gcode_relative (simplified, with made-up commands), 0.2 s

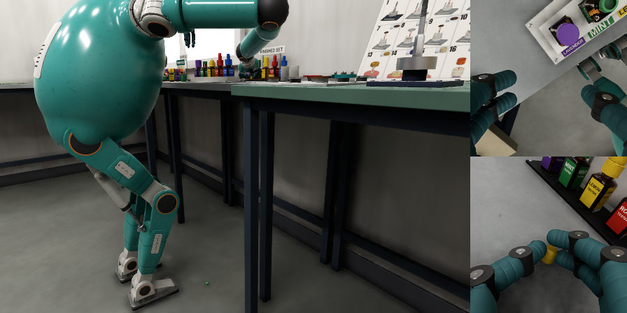R 566 -61 886, 65 67 -37, 76 -54 36, 3, tips 0 -10 145, 12 7 145, -12 12 146. L 380 170 1037, 0 0 -100, -64 -77 0, 60, tips 0 40 146, 12 -37 147, -12 -38 147. Base. Camera -270 -1100 883, 56 78 -28, 81 -58 -2

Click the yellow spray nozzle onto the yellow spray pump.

T1 G91 G1 X0.0 Y-0.7 Z-5.1 A0.0 B0.0 C0.0 S0.0
T2 G91 G1 X0.0 Y0.0 Z0.0 A0.0 B0.0 C0.0 S60.2
